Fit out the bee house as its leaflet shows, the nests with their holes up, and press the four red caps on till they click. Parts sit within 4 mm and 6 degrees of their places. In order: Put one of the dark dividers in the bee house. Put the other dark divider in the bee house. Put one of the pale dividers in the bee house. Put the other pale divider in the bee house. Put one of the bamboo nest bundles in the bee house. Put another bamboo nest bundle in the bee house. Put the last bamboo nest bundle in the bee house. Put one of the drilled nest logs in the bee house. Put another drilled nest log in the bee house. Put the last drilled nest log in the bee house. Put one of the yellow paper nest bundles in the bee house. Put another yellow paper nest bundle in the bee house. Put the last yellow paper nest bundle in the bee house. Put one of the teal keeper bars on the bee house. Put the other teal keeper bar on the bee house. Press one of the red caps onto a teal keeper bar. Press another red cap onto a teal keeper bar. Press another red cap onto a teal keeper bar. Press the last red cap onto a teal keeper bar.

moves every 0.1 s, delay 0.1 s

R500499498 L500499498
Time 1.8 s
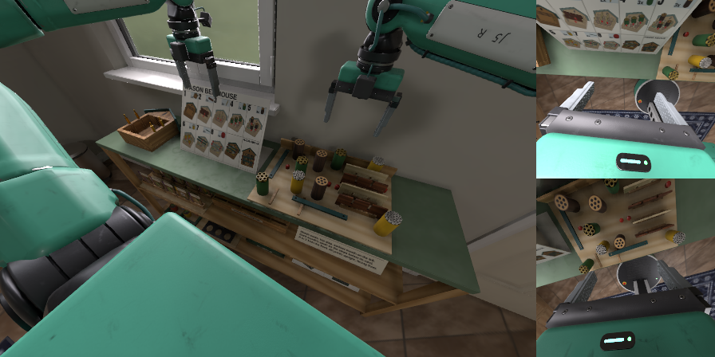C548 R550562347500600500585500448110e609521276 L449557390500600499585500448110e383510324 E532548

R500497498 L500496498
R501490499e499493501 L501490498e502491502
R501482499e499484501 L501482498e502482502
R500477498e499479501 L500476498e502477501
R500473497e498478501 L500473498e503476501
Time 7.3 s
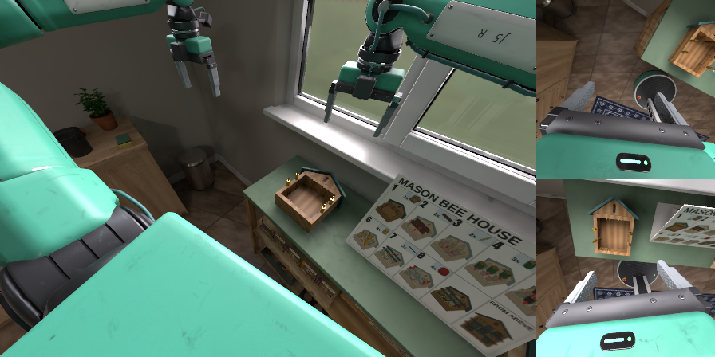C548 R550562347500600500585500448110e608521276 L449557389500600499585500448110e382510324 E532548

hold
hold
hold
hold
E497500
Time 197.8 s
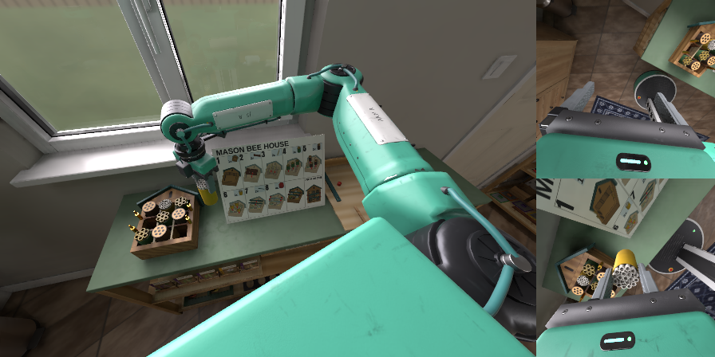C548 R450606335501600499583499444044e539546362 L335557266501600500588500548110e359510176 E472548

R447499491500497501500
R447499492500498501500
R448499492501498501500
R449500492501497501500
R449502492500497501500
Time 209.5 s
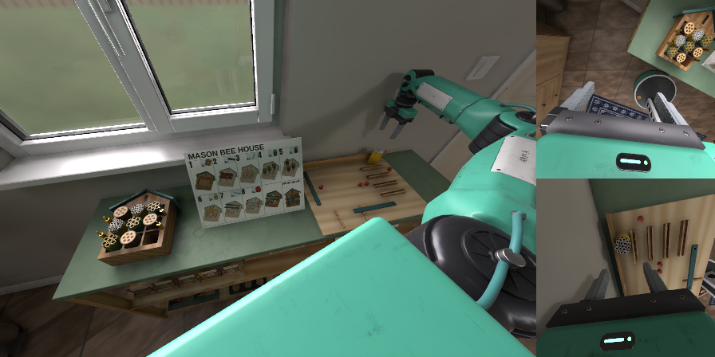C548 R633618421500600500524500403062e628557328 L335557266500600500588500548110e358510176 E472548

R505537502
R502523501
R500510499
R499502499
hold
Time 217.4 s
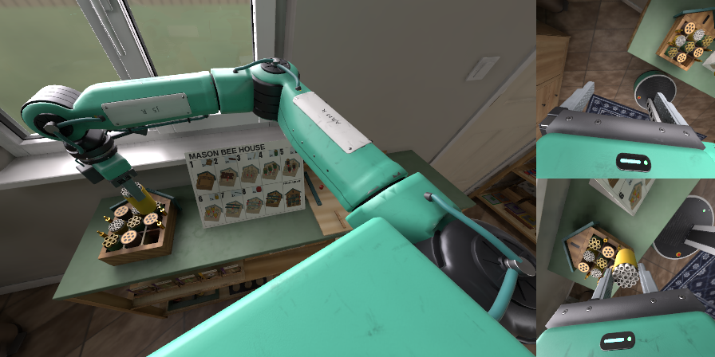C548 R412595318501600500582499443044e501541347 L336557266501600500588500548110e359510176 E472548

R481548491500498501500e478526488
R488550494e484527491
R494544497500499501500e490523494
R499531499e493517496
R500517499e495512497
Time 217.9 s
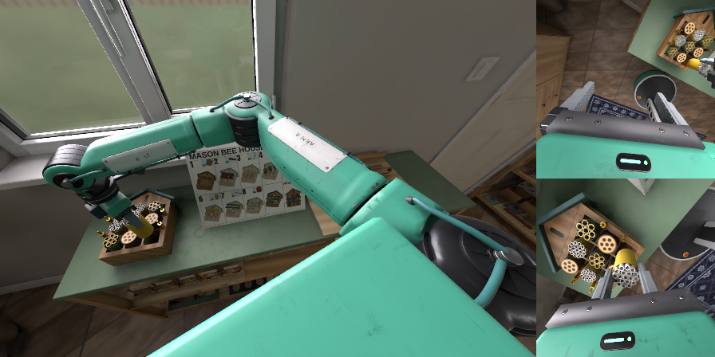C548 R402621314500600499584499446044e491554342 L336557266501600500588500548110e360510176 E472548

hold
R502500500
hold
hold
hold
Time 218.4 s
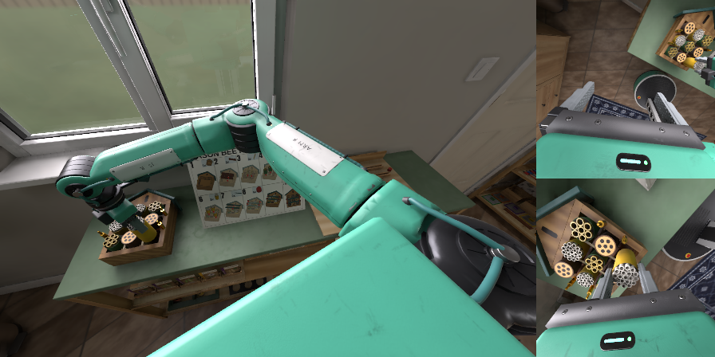C548 R402626314500600499584500446044e490557341 L336558266501600500588500548110e359510176 E472548

hold
R503499500
hold
hold
hold
R502504499
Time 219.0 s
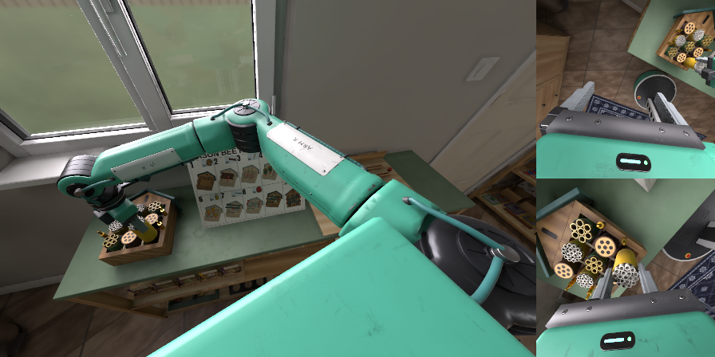C548 R402626314500600499584500446044e491557342 L336558266501600500588500548110e359510176 E472548

R502510499
R502518500
R501524500
R501527499
R502527499
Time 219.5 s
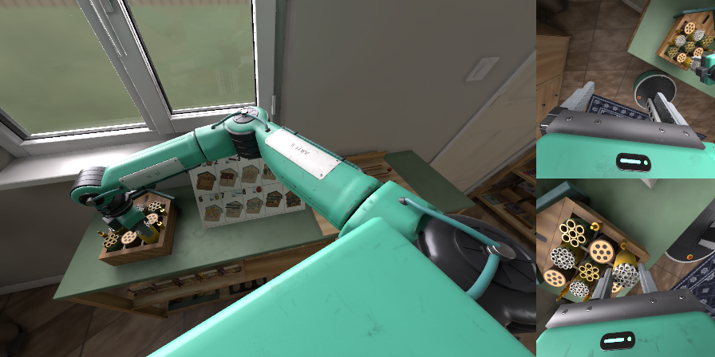C548 R402636314500600499584500446044e490562341 L336558266501600500588500548110e359510176 E472548

R502520500
R501512500
R501505500
hold
hold
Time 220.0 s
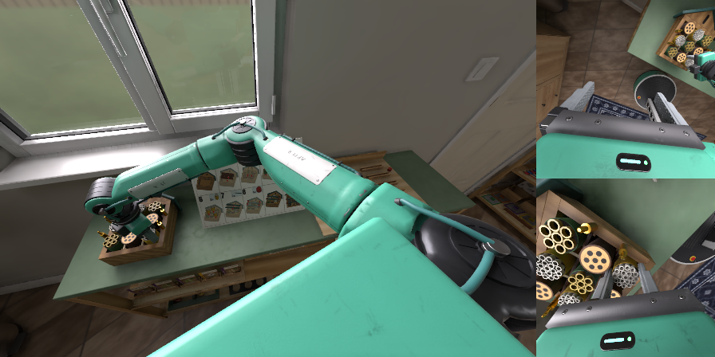C548 R402644314500600500584500446044e490567340 L336558266501600500588500548110e359510176 E472548

hold
R502501500500500500510
R502501500500500501509
hold
R501498499500500500500
R501493499
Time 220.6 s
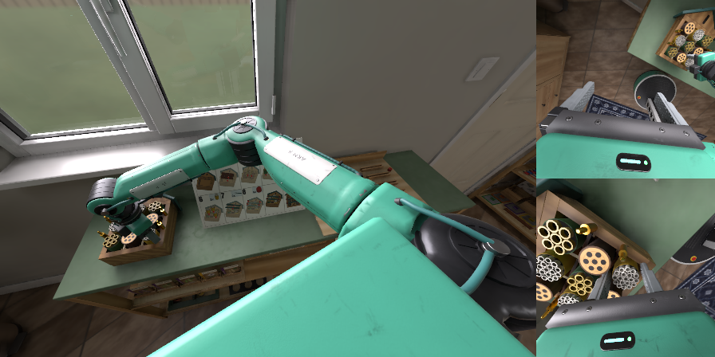C548 R402644314499600499584500446053e490567340 L336558266501600500588500548110e359510176 E472548

R501486500
R505474501
R511461503500501500500
R522459508500502500500
R535467514500504500500
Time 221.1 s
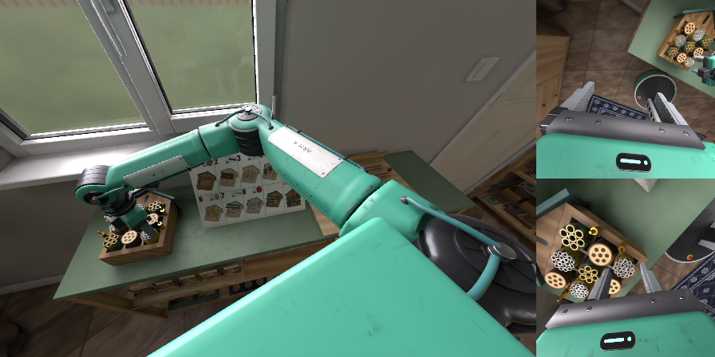C548 R405631315499600500584500445053e492561343 L336558266501600500588500548110e360510176 E472548

R545478517499505500500
R550487519499505500500
R552494519500506500483
R553498518500506500500
R553499518500505500500
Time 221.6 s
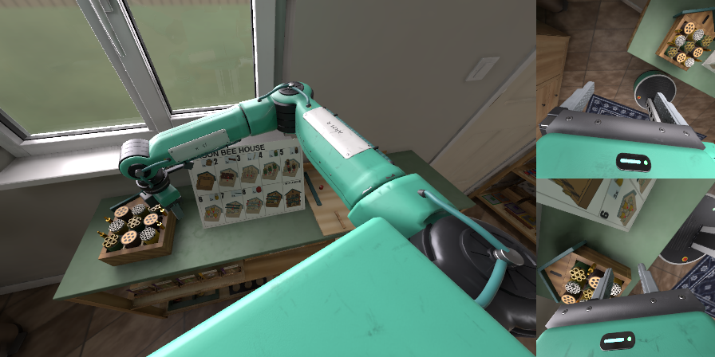C548 R430622325498600500578501437036e515553356 L336558266501600500588500548110e359510176 E472548

R553500518500505500500
R554501516499506500500e551498510
R555501516499506499500e552498507
R554499515500506499500e553498504
R554499514500506500500e554499500
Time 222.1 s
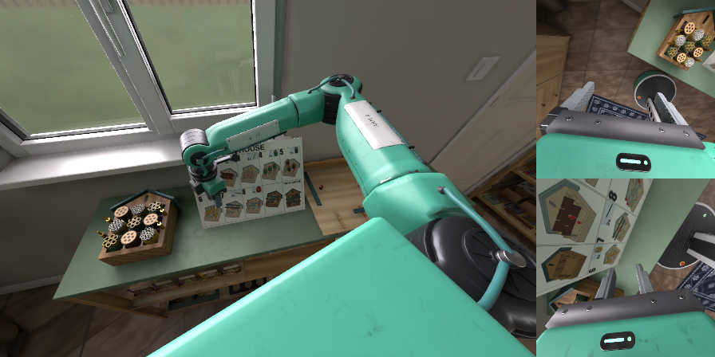C548 R459622334498600499571501429036e545551363 L335558266501600500588499548110e359510176 E472548

R554500514499506500500e556501497
R555500513499506500500e556501493
R554500512500505500500
R554500512500505500500
R554499511500506499500
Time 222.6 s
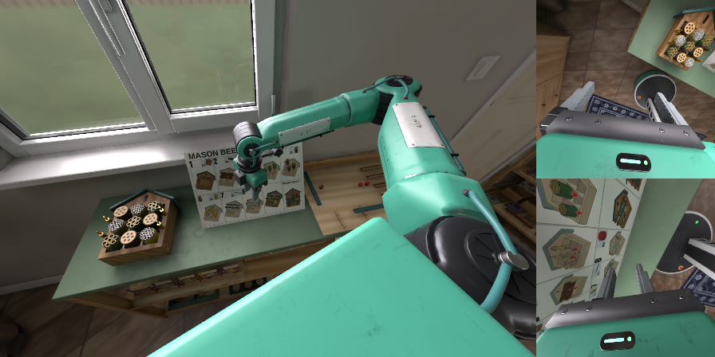C548 R488622341497600499563502422036e577551360 L335557266501600500588499548110e359510176 E472548

R555500510500506499500
R555500509500506500500e557502472
R555500508500506500500e555501468
R554500508499506500500
R554501508499506500500
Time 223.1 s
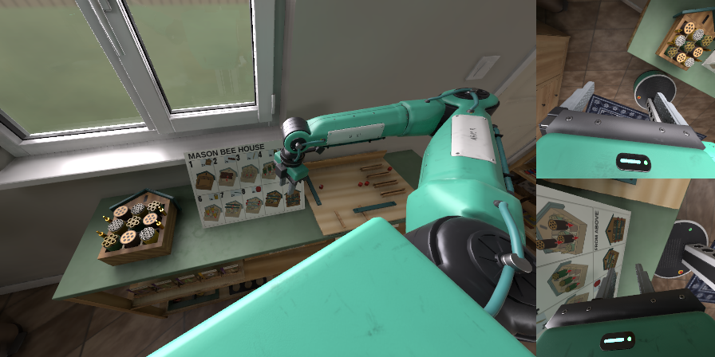C548 R518622347496600499553501415036e609553345 L335557266501600500588500548110e359510176 E472548

R554502507500505499500
R555503505500505499500
R555504504500506500500
R555504504500506500500
R554505504500506500500
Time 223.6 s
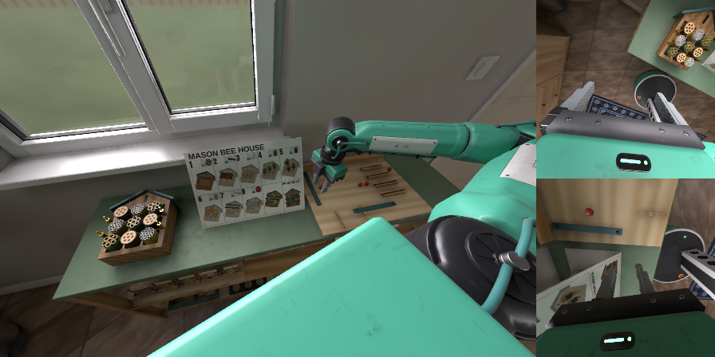C548 R548624351496600499544501410036e635558320 L335557266501600500588500548110e358510176 E472548

R553507503500506500500
R553508502500505499500e520509453
R554510501500505499500
R553513501500506500500
R552516500499506500500
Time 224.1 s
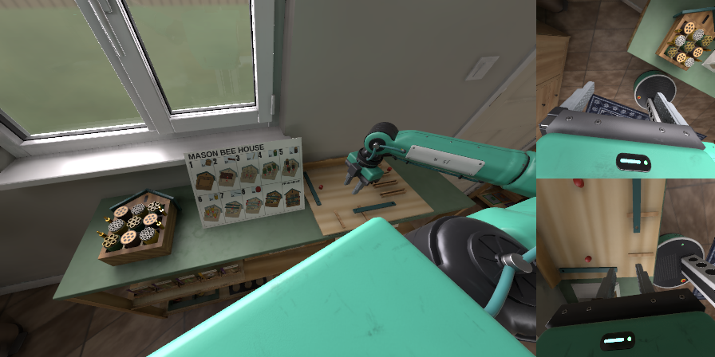C548 R577629352495600499534501406036e648562293 L335557266501600500588500548110e358510177 E472548

R550520499499505500500e507503468
R548525499500505500500e505504472
R542531499500504499500e503502482
R533537498500503499500
R522536498500502500500
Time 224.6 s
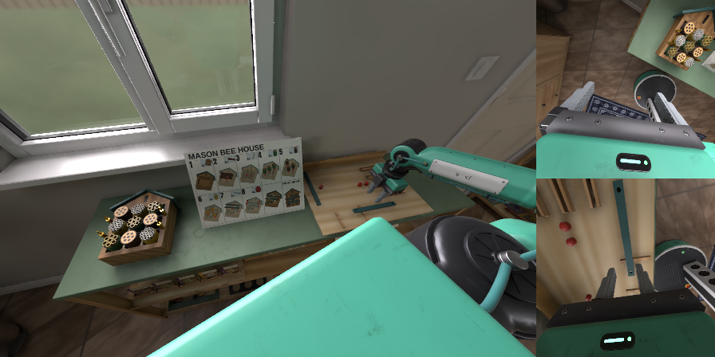C548 R603644353495600498525500403036e651563276 L335557266501600500588500548110e358510177 E472548

R512527499501501500500
R504515499
R501505499
hold
R500499499
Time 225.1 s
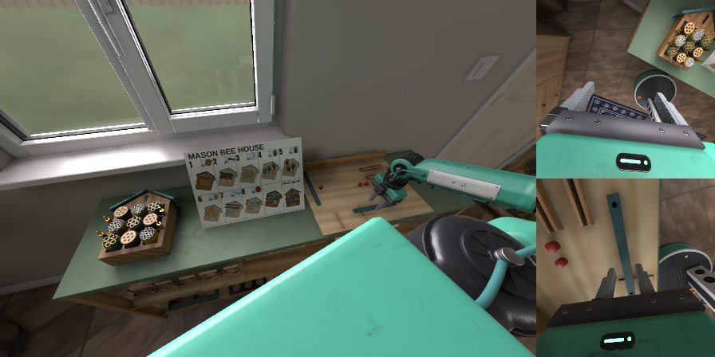C548 R607654352495600499524500403036e651562277 L335557266501600500588500548110e358510177 E472548

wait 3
R499499499
hold
R499499499
hold
hold
R500504499
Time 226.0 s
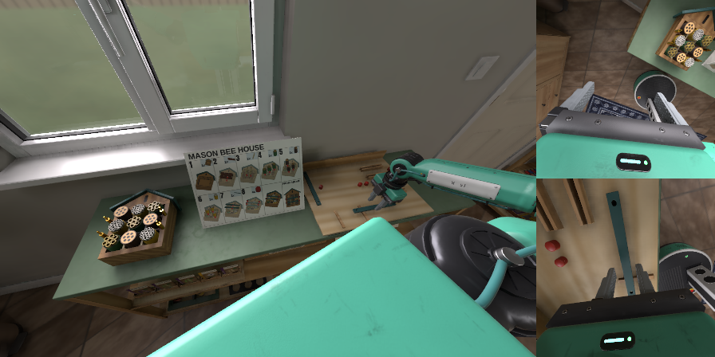C548 R607654352495600499524500403036e651562278 L335557266501600500588500548110e358510177 E472548

R500509498e499503504
R500512498500501500500
R501511499
R501508499
R500504499
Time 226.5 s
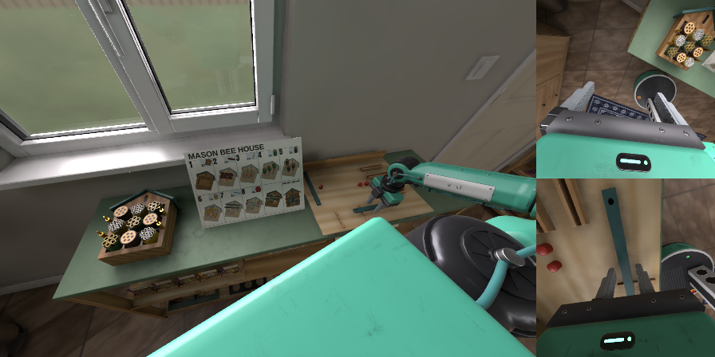C548 R607659352495600499523500403036e651563279 L335557266501600500588500548110e358510177 E472548

R500501499
R500500499
R500500499500500500464
hold
hold
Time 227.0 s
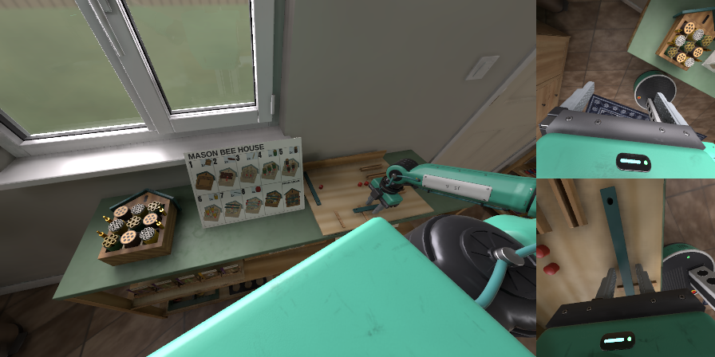C548 R607661352495600499523500403026e650562280 L335557266501600500588500548110e358510177 E472548

hold
R500497499
R500490499
R500481499
R498466500e502501487
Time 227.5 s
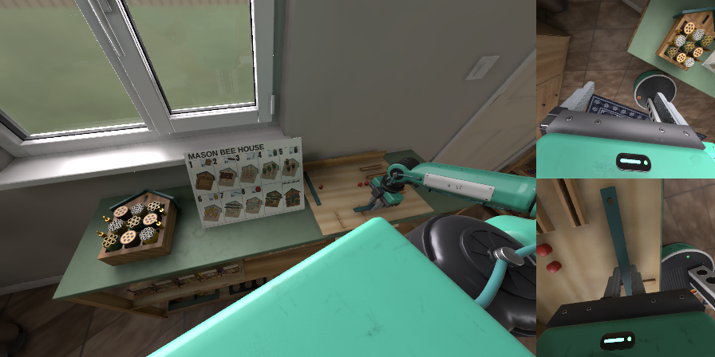C548 R607658352495600499523500403017e651562279 L335557266501600500588500548110e358510177 E472548

R494454500e502503485
R484452499e501501493
R473456499e499502505
R461466500
R452476500
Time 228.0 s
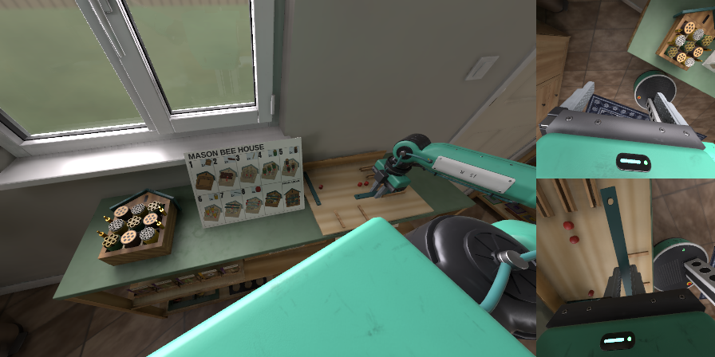C548 R598635352495600499523500403017e651563275 L335557266501600500588500548110e358510177 E472548

R448485500
R447491499500500500500
R447496497e486498545
R446498497500500500500
R445499497
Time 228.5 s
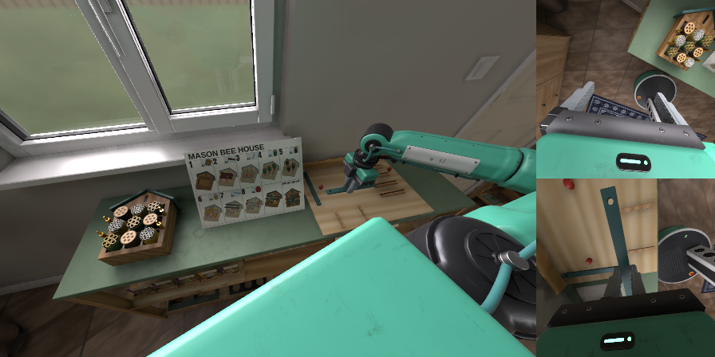C548 R569629352496600499523500403017e647561295 L335557266501600500588500548110e358510177 E472548

R446499497
R446499496
R446499495
R446499494500500500500e459492552 Le500499501
R446499494e454492550
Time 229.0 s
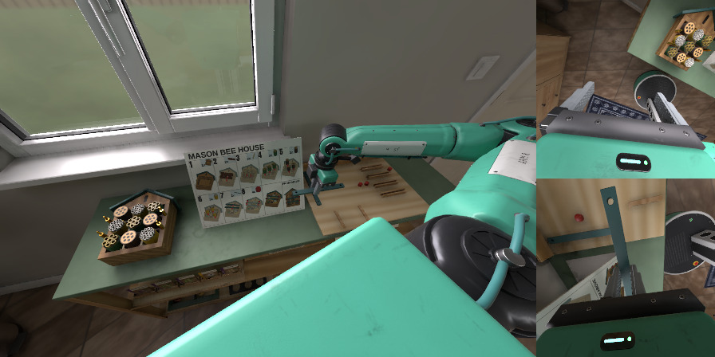C548 R538629350497600499523499403017e631558324 L335557266500600500588500548110e358510176 E472548

R447499495501500500500e452493545
R447500493e450496541
R446499493e447498537
R447499492e443496533
R447498491
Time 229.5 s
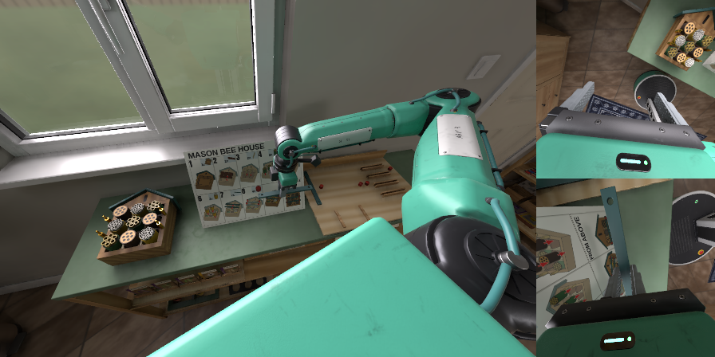C548 R509628347498600499523500403017e604554349 L335556266501600500588500548110e359509176 E472548

R447499491
R448500491500501500500
R448499491
R447499490e440498511
R448499489
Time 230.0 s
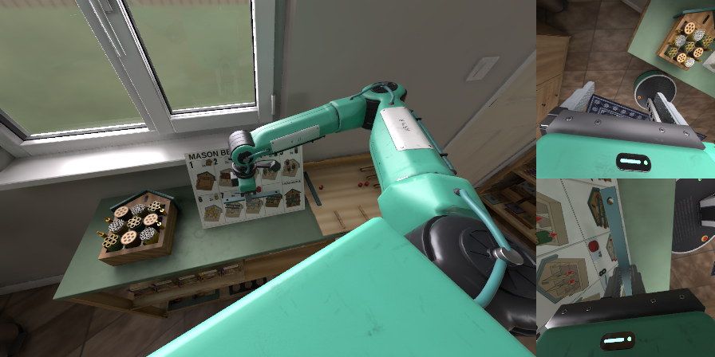C548 R479630342498600499522499402017e572555361 L335558266501600500588500548110e359510176 E472548

R448498489
R448499488
R449499488500500500500
R449499487
R448499487
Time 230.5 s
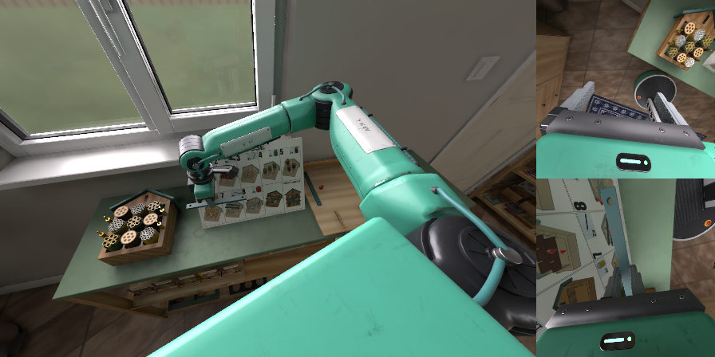C548 R449629335499600499522499402017e541555362 L335557266501600500588500548110e359510176 E472548

R449499487501500500500
R450499486
R449499485e450502480
R449499486
R449499486
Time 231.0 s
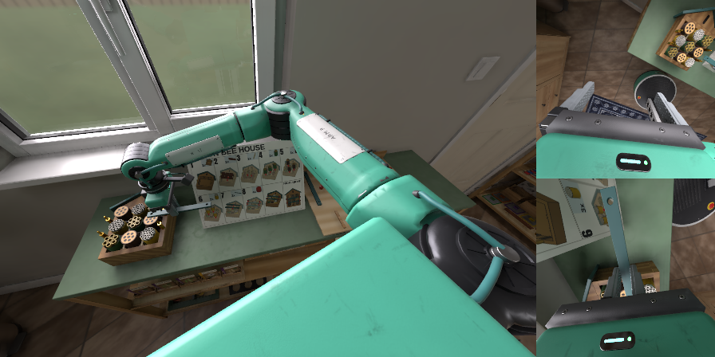C548 R420629328500600499522499402017e512557354 L336557266501600500588500548110e359510176 E472548

R450500484
R450500484
R451501484501500500500
R455501485
R467502488
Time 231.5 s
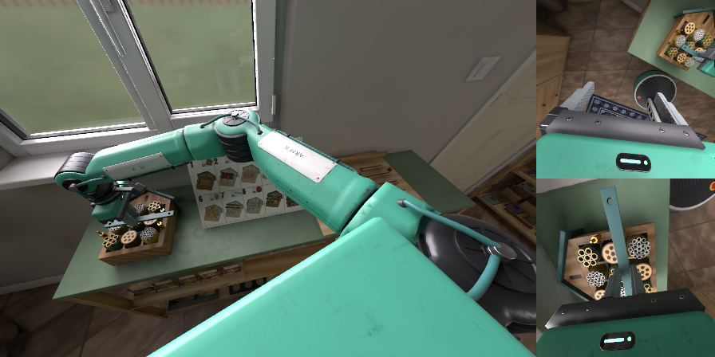C548 R392630319501600499522499402017e485561337 L336557266501600500588500548110e360510176 E472548

R481503493
R492502498
hold
hold
hold
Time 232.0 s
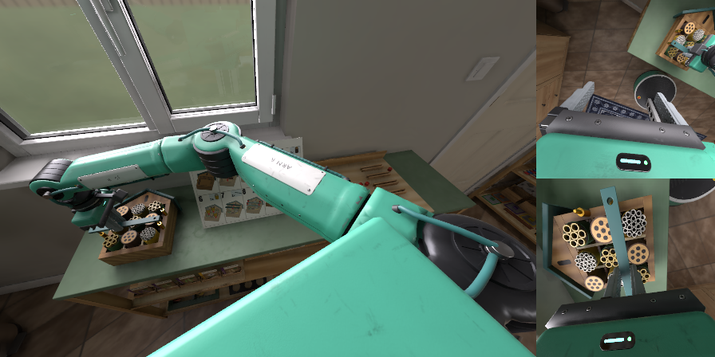C548 R383631316500600500522500402017e476563327 L336557266501600500588500548110e360510176 E472548

R501499500
hold
hold
R501501499
R501502499500501500500
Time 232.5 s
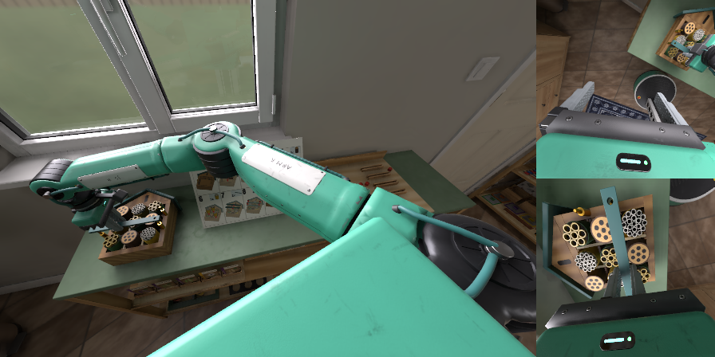C548 R383631316500600500522500402017e476563327 L336557266501600500588500548110e360510176 E472548

R501504499
R501504499
R502504499
R502505500
R501506500
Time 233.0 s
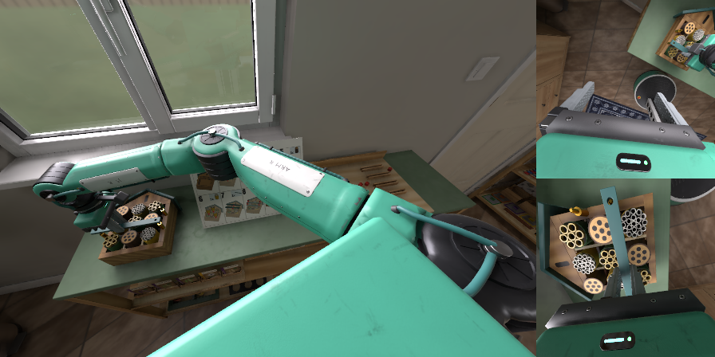C548 R383634316500600500521500402017e475564326 L336557266501600500588500548110e360510176 E472548

R501506499
R501505499500500501500
R501504499
R501504499
R501503499
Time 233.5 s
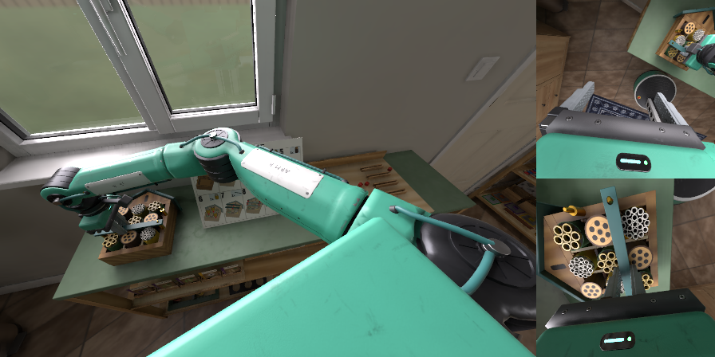C548 R383637316500600500521500402017e475566326 L336557266501600500588500548110e360510176 E472548

R501501499
hold
hold
R501499500
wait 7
R502499500500500500511
hold
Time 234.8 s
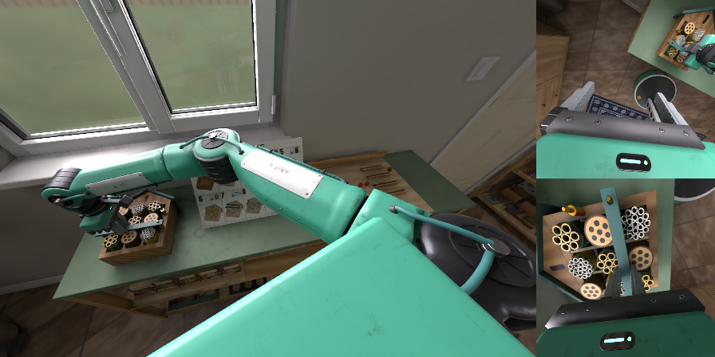C548 R383637316500600500521500402017e475566326 L336557266501600500588500548110e360510176 E472548

hold
hold
R502497499
R502491499
R504482500500499500500
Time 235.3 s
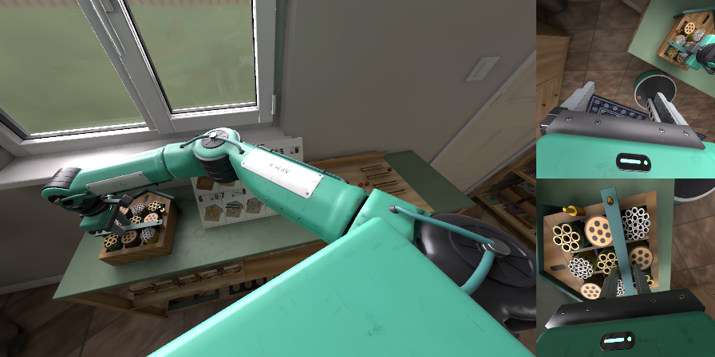C548 R384637316500600500521500402028e476566326 L336557266501600500588500548110e360510176 E472548

R509467503500498500500
R516455505500496500500
R525452508500494500500
R532456511500492500500
R539462514500490500500
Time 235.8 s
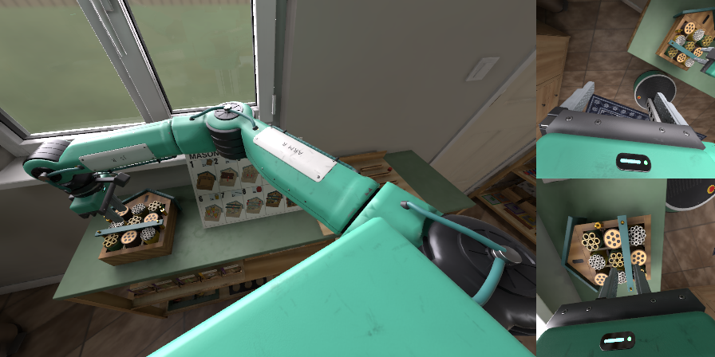C548 R392617319500600500528500404028e482555334 L336557266501600500588499548110e360510176 E472548

R544469516499489500508
R548475517499488499500
R550479518500487499500
R551483518500486500500
R552486518499486500500
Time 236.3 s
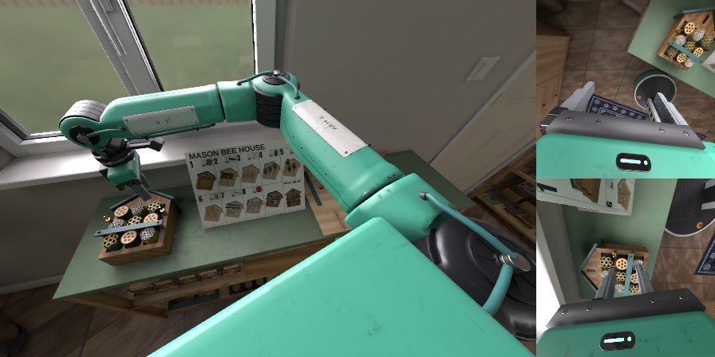C548 R416602328499600500549501413036e505545350 L336557266501600500588499548110e359510176 E472548

R553490519499486499500
R553492520500486499500
R553493519500486499500
R554494519500486499500
R554496519500486499500
